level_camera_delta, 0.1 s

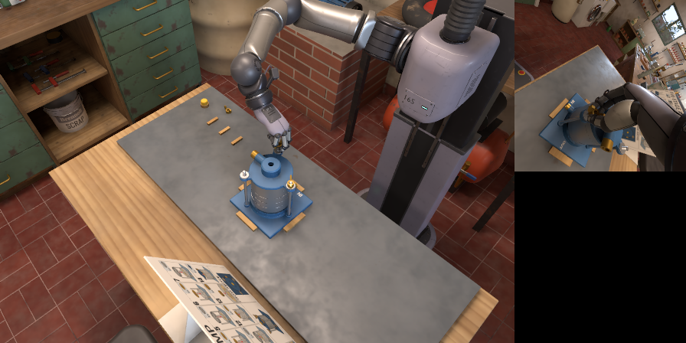R 32 715 656, 0 100 0, 65 0 -76, 7, tips 13 29 104, 20 50 105, 5 49 105, -8 36 47. Base. Camera 1755, -2 78 62, 100 3 0

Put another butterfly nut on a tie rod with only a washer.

R500502500500500500493t500513495i499494498m500492496r500500500 B500500500
